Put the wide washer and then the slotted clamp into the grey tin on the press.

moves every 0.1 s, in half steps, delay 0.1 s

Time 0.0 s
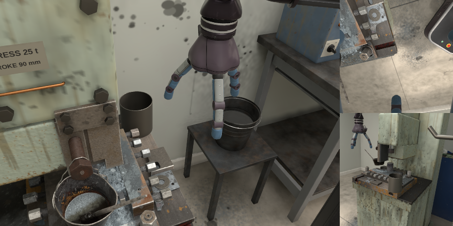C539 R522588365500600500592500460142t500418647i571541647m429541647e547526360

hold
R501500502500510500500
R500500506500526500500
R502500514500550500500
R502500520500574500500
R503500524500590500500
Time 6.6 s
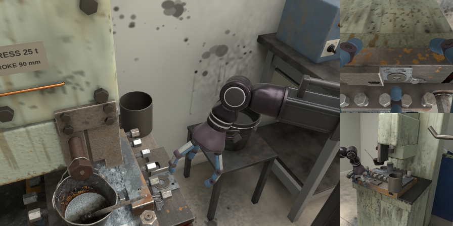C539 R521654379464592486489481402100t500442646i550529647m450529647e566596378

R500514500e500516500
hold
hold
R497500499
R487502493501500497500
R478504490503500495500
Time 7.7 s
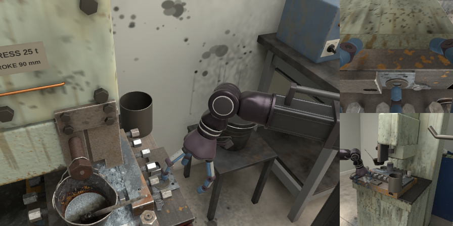C539 R515657377467594487488482402100t500442646i550528647m450529647e559600376

R493506498504500492500
R496506499504500492500
hold
R500502500501500496500
hold
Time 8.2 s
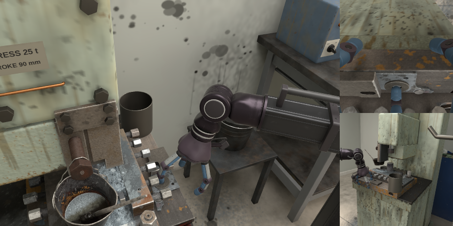C539 R514659376472595489487485402100t500442646i550528647m450529647e555600375

R507500502
R514500504
R521500508
R526500509
R528500510
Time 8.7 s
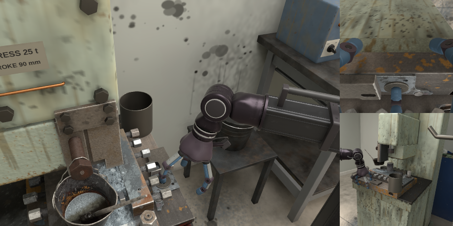C539 R516659377473596489487485402100t500442646i550528647m450529647e556600375

R528500510
R524500509
R517500507
hold
hold
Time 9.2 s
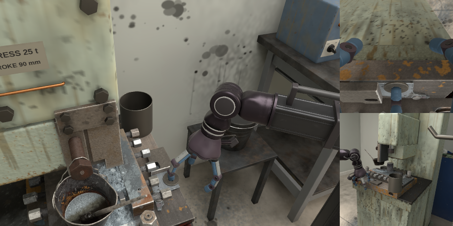C539 R521659379473596489487485402100t500442646i550528647m450529647e561600377

hold
R500498500
R500490500e499490498
R500478500e499478498
R500470500e499472498
R500476500e499476498
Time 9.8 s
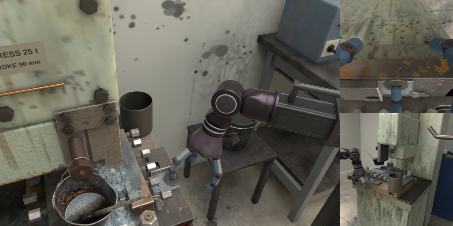C539 R522657379473596489487485402100t500442646i550528647m450529647e562599377

hold
hold
hold
R497500499t500505500i498499499m502499499
R495498497t500510500i493496499m507496499
R491498497501500502500t500512500i490495500m510495500
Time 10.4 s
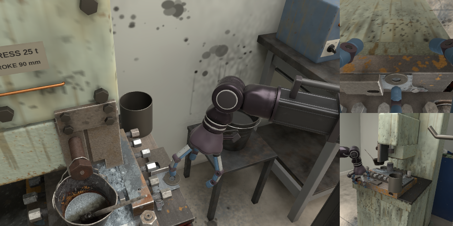C539 R521654379473596489487485402093t500446646i548527646m452527646e561596377

R488498495499500503500i489494500m511494500
R488498495499500504500t500507500i489494500m511494500
R488498495t500510500i490494500m510494500
R488498495499500503500t500511500i490494500m510494500
R486498494499500503500t500512500i490494500m510494500
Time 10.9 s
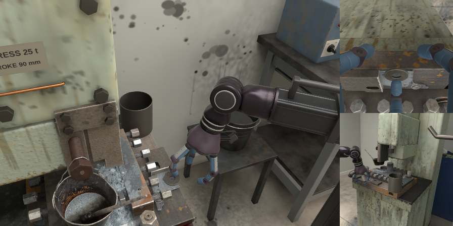C539 R519654378471595489488485402063t500460647i534519647m466520647e560596377

R484498495499500503500t500512500i490494500m510494500
R484496495499500504500t500512500i490494500m510494500
R486496496t500502499i497498499m503498499
R486496496499500504500t500511496i486492494m514492494
R488498495499500503500t500504500i497498500m503498500
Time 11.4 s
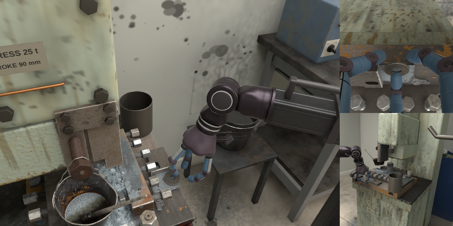C539 R516653377469594488488484402035t500474646i522512646m478512646e559596376

R488498495499500503500t500502501
R491498497499500503500i503502502m497502502
R491498497t500509497i488493495m512494495
R495500497499500498500t500501501i500500501m500500501
R497504499503500495500t500504498i495497498m505497498
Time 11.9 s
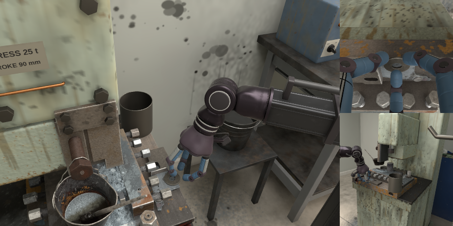C539 R513653376467594487488483402017t500482645i513507644m487508644e557596376

R498506501504500492500t500496502i506504503m494503503
R500506500503500491500
R499506498503500489500
R499506498505500488500
R497506499505500488500
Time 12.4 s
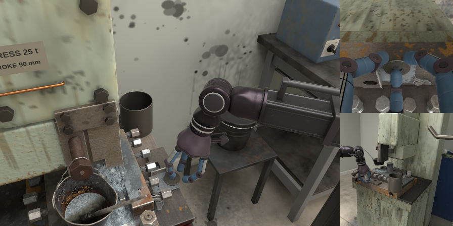C539 R513654376473596489487485402025t500479647i517510647m482510647e554596375

R497506499505500488500
hold
hold
hold
Rt500503500i498498500m502499500
Rt500505500i496497500m504498500
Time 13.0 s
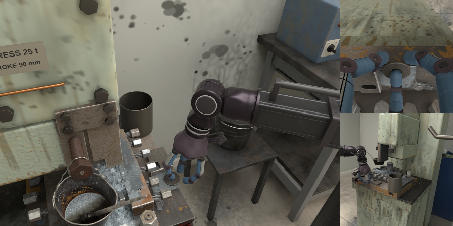C539 R513655376479597492486489402026t500479647i518510647m482510647e550595374

Rt500505500i495497500
Rt500505500i495497500m505497500
Rt500505500i495497500m505497500
Rt500505500i495497500m505497500
Rt500501500i495497500m501499500
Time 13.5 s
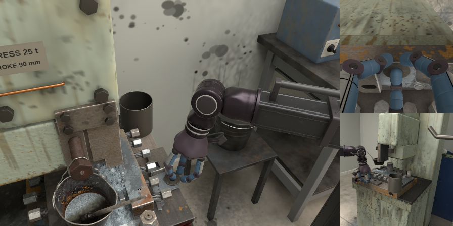C539 R513655376479597492486489402013t500487647i512506647m485508647e550595374

Rt500505497i493497496m508495496
Rt500506497i493497495m510495495
Rt500506498i493497496m511494495
Ri495499498m511494495
hold
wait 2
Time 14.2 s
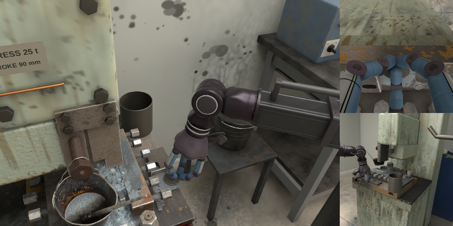C539 R513655376479597492486489402006t500491646i508504645m487507646e550595374

R500496500
R500484500e497482499
R500466500e497466499
R500448500t500504498i494499498m510494495e499452498
R500434500t500505497i493499497m511493494e502444499
R500430500t500506497i492498496m512492493e504444501
